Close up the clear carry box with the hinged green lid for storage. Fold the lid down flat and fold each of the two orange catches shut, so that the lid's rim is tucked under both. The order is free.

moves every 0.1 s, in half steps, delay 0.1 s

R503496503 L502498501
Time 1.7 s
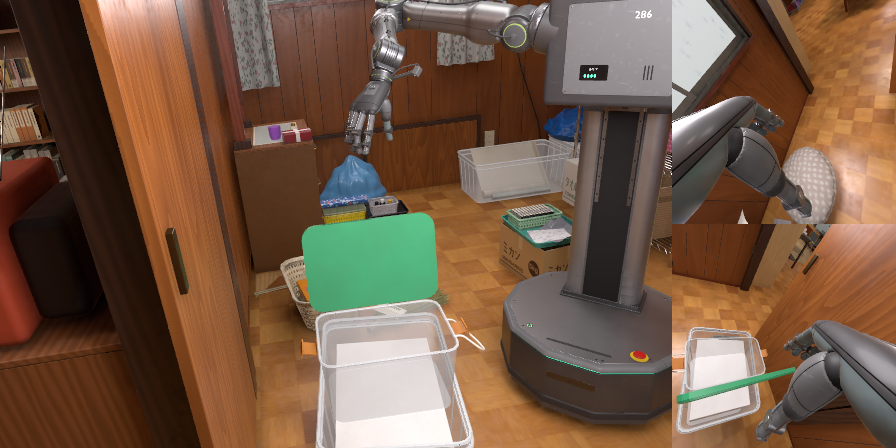C524 R517597601500600500440500420114t518487647i525624648m505625649r485625645l467623622e543518705 L637589433500600500560500580114t518513647i525376648m505375649r485375645l467377622e703597480

R495486494500498508500t500503501i500496501m500496500r500496500l500497501
R485470481502496521500t500507501i500493501m500493500r500493500l500495503
R473450471503492532500t500510501i500491500m500490500r500491500l500493503
R466436467505492539500t500510500i500491500m500490500r500490500l500494503
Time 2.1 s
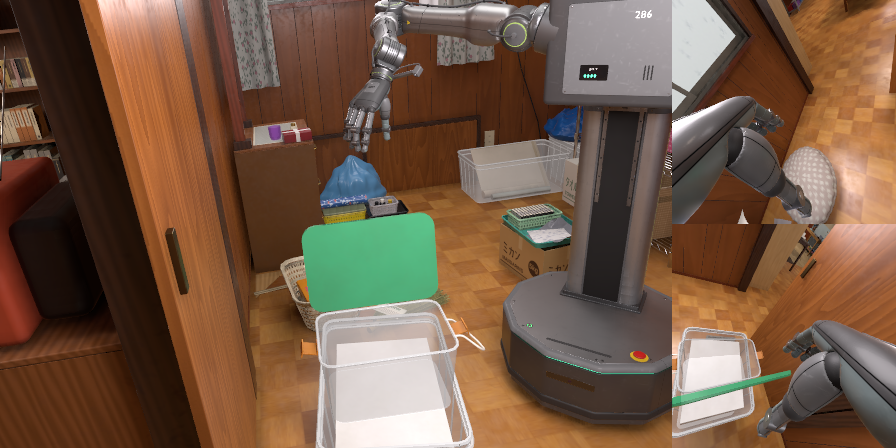C524 R514593598491600501442495419104t518495648i525616650m505617649r485618645l467617625e541526705 L637589433500600500560500580114t518513647i525376648m505375649r485375645l467377622e703597480

R466424469507490540500t500510500i500491500m500490500r500490500l500495502
R469414472508492542500t500510500i500490500m500490500r500490500l501495502
R474402477510492541500t500510500i500490500m500489500r500490500l501493503
R480390483510494541500t500511500i500490500m500489500r500489500l500491503
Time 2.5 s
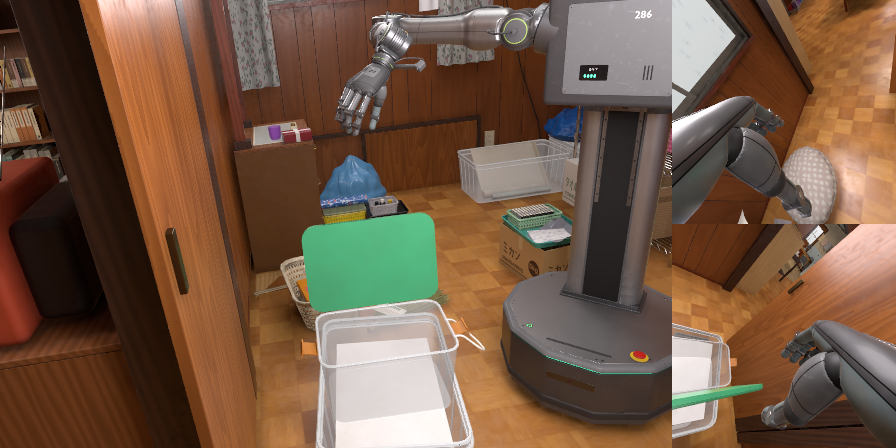C524 R507579593467594504449486415077t518508648i525603649m505603649r485604645l467610628e538533700 L637589433500600500560500580114t518513647i525376648m505375649r485375645l467377622e703597480

R485382487510496541500t500510500i500490500m500489500r500489500l500490502
R490376493511498539500t500509500i500489500m500490500r500489500l500490500
R495374496512498537500t500509500i500489500m500490500r500490500l500491499
R497374501512498535500t500509500i500495500m500495500r500495500l500490500
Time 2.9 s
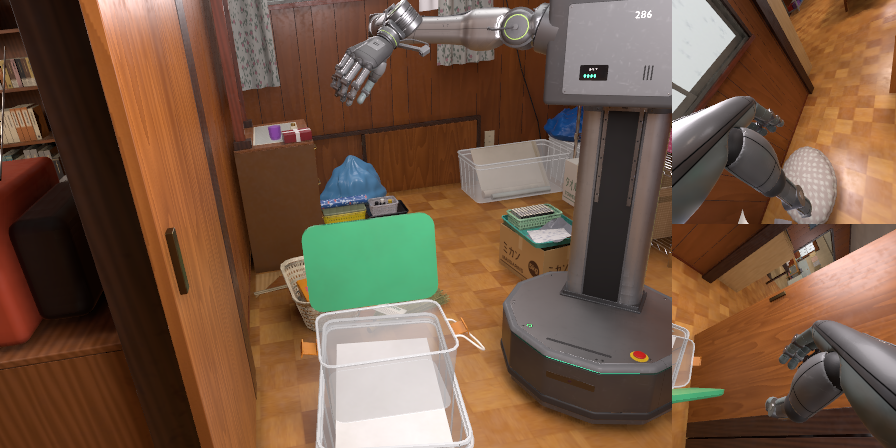C524 R503558591446584508455480413051t518520648i525589649m505589649r485590645l467596630e535529694 L637589433500600500560500580114t518513647i525376648m505375649r485375645l467377622e703597480

R501400503510500528500t500502500i500496500m500496500r500496500l500496500
R503440503t500503500l500496500 L504498501
R503478503504500508500t500502499i500497499
Rt500508498i500496499m500497499l500498500
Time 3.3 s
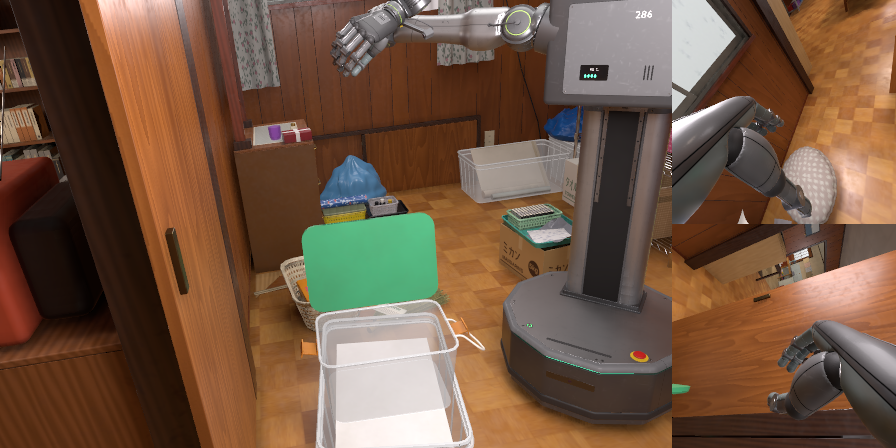C524 R503545591437576512457478412042t518525648i525584649m505586649r485586645l467589630e532528690 L637589433500600500560500580114t518513647i525376648m505375649r485375645l467377622e703597480

Rt500501500i500501500m500499500
Rm500501500
Rt500497501
Rm500501500
R505496504
R505494504
